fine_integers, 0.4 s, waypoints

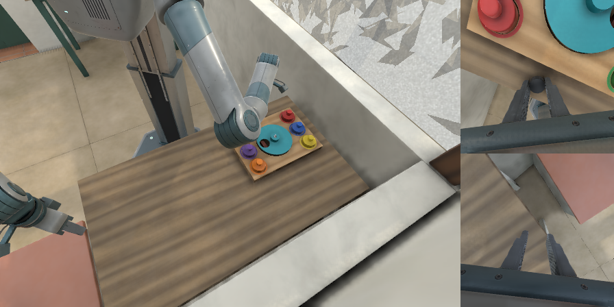R 656 73 99, 0 0 -100, -5 -100 0, 38. L -4 536 28, -1 0 -100, 97 -25 -1, 31. Base. Camera 681 547 804, -49 -9 -87, -23 97 3
65631,7349,9939,31397,-770,5,3818,-353,53633,2760,-24850,-19164,114,3071,0,0,0

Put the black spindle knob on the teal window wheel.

65661,7326,9917,31396,-772,3,3818,7437,58877,9150,-16601,-26691,25,2483,2,-2,2
